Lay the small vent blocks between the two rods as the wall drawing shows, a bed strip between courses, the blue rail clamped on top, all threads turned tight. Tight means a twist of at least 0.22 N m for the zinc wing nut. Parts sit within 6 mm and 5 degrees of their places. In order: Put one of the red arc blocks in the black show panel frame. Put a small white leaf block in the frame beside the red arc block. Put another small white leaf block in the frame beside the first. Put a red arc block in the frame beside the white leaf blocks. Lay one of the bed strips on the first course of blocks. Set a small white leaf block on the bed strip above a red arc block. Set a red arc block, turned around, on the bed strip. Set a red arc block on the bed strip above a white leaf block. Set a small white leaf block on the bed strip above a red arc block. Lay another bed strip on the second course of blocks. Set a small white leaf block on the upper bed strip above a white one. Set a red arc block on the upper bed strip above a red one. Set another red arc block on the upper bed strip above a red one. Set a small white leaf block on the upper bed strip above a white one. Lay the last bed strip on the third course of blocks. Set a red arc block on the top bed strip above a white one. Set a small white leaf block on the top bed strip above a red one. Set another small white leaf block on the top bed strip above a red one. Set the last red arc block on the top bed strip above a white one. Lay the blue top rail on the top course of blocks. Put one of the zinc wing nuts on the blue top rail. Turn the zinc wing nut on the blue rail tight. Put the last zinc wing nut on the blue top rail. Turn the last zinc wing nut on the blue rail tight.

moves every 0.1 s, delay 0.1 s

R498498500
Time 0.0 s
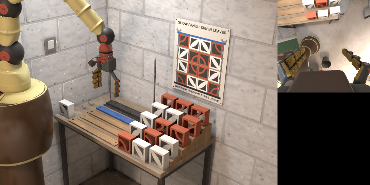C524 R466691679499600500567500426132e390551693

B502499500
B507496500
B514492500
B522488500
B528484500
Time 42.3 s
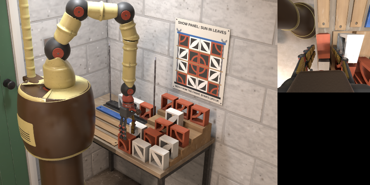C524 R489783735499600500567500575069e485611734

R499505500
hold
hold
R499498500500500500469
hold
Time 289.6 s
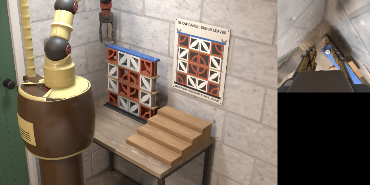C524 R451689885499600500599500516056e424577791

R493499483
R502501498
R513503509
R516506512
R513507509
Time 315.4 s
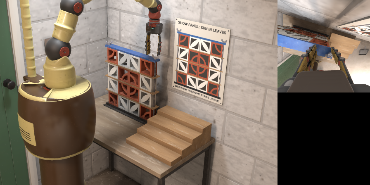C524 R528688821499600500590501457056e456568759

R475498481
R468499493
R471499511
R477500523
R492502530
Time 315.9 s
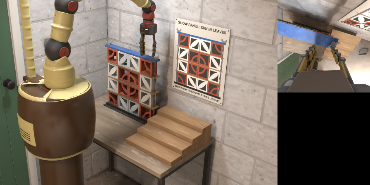C524 R516688817500600500590500457056e449564758

R510499530
R525500518
R532499503
R528499484
R518497472
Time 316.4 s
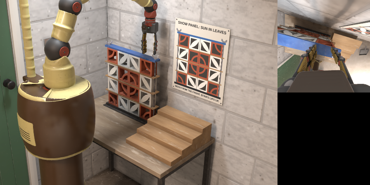C524 R525689827499600499590500457056e457570763

R502496467
R487497470
R474498482
R468499494
R471499511
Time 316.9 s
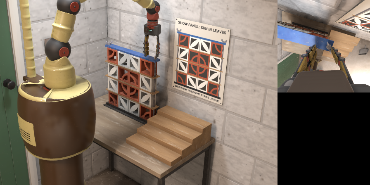C524 R521688814500600500590500457056e451564755

R477500523
R491501530
R511499530
R525501518
R532500503
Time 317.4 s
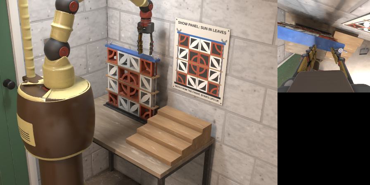C524 R518688827500600499590499457056e453569763

R528498484
R518496472
R501496467
R487497470
R475499482
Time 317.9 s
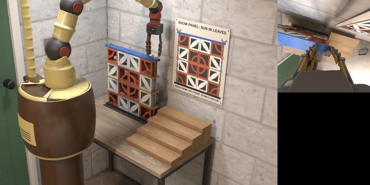C524 R527688818500600500590500457056e454566757

R469499494
R471499511
R477500523
R492501530
R510499531
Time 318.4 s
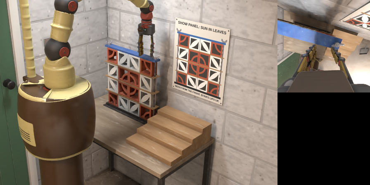C524 R515688821500600499590499457056e450565760

R524500518
R532500502
R528498484
R518497472
R502496467
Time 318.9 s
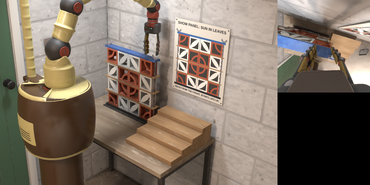C524 R527689824499600499590500457056e457570761

R487497470
R475498482
R469499492
R478499499500500500500
hold
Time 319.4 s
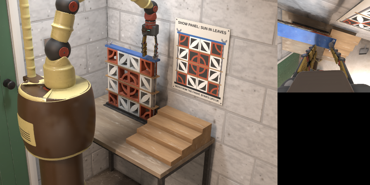C524 R519688815501600500590499457056e450563755

hold
hold
hold
hold
hold
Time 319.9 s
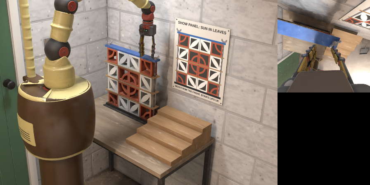C524 R518689815500600500590500457056e450564755

hold
hold
hold
R493499511
R488499523
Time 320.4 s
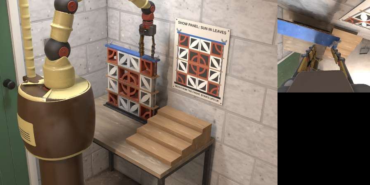C524 R517688815500600500590500457056e450564756

R495499530
R509499529
R523499518
R531499503
R529498484
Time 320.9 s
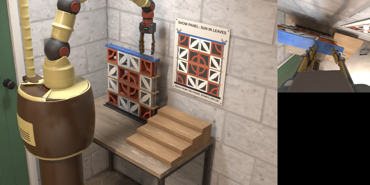C524 R521689828500600499590500457056e455570764

R519498472
R502497467
R488497469
R482498480
R485499491
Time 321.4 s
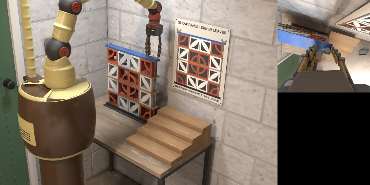C524 R525689815500600501590500457056e454566756

R500501498
R516504500
R521507500
R517507500
R508503499
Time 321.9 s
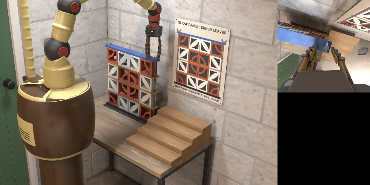C524 R529691815499600500590501457056e458569758

R501499499
hold
R498498499500500499460
R500498499500500500460
R500499499500500500460
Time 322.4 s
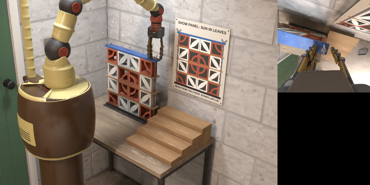C524 R530692815500600500590500457056e458569758

hold
hold
R499497498500500500460
R499498498500500500460
hold
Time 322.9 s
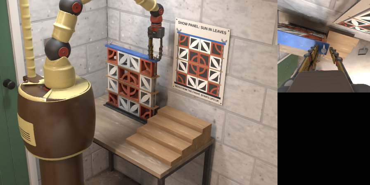C524 R530692815500600500590500457036e458569758

R500499499
hold
hold
hold
hold
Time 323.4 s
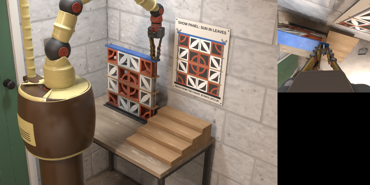C524 R530692815500600499590500457018e458570758

hold
hold
hold
R499498499501521500500
R499498499501542500500
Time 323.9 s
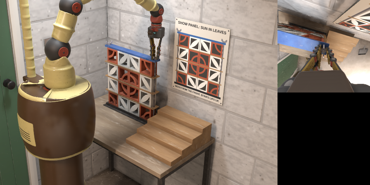C524 R530692815500600499589500454018e458569758

R499498499500551500500
R499498500500551500500
R499498500501552500500
R499498500501550500500
R499498500501538500500
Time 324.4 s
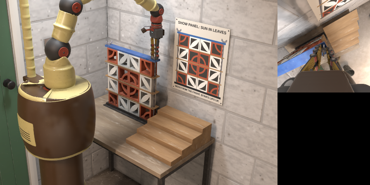C524 R530692814500600500517500401018e458570758

R499498500500525500500
R499498500500519500500
R500498500500517500500
R500498500501513500500
R500498500501509500500
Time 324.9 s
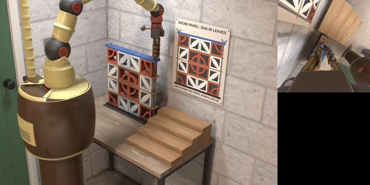C524 R530692814499600499475499403017e459570758

R500498500501507499500
R500498500501506499500
R500498500501506500500
R500498500500507500500
R500498500500507500500
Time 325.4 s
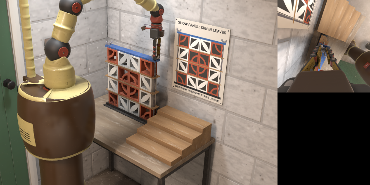C524 R530692814499600500464499407017e459570758

R500498500501506500500
R500498500501506499500
R500498500501507499500
R499498499500499500500
hold
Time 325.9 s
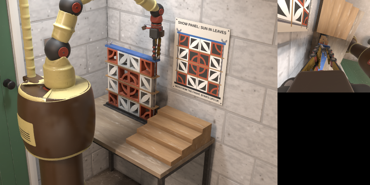C524 R530692814499600499456499410018e459570758

hold
hold
hold
R499498499501505500500
R499498499501509500500
R499498499501508500500
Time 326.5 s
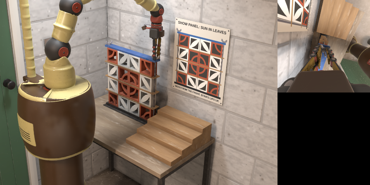C524 R530692814499600499455499411018e458570758

R499498499501506500500
hold
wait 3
R499498498501504500532
hold
hold
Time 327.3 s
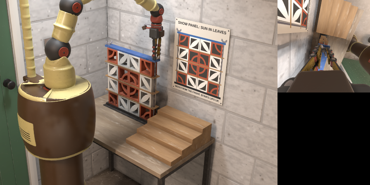C524 R530692815499600499453498412018e458570758

hold
hold
R500499499
hold
hold
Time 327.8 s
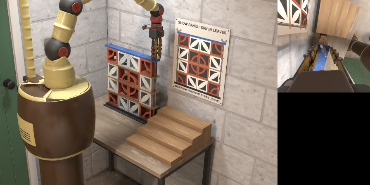C524 R530692814499600499450499413050e458570758

R500495499
R500488498
R499477498
R498468497
R494467493
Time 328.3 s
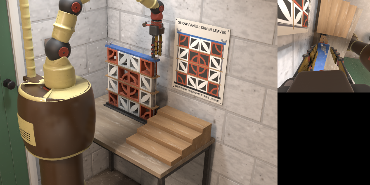C524 R530684814499600500450499413050e456566756

R488472486
R482480479500500500500
R476486473
R475490472500500500500
R477493475
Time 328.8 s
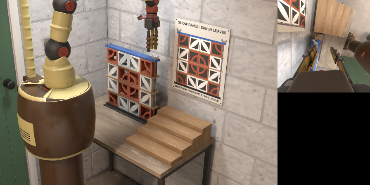C524 R520675804500600500450500413050e445557746

R483495481
R489496487
R494497492
hold
hold
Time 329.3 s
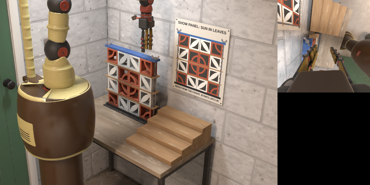C524 R515673798500600500450500413050e440554742

hold
hold
hold
hold
hold
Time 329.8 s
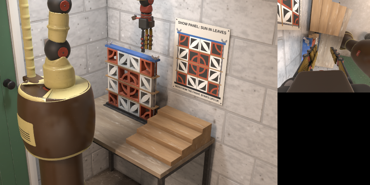C524 R514673798500600500450500413050e440554742

R499498499
hold
hold
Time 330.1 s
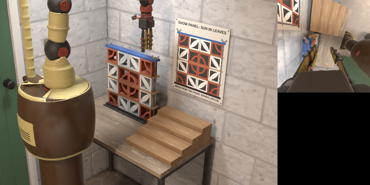C524 R514673798500600500450500413050e440554742

R499499498
done
